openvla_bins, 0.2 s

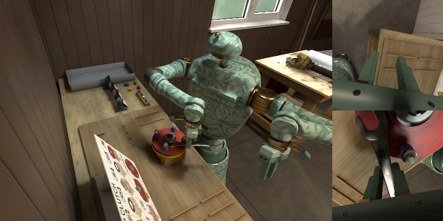R 103 158 909, -6 81 58, 3 -58 81, 18. L 373 242 723, -15 94 31, -86 3 -50, 32. Base. Camera 832, 5 -79 -61

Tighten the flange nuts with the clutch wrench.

124 128 128 127 128 128 16 128 128 128 128 128 128 74 128 128 128
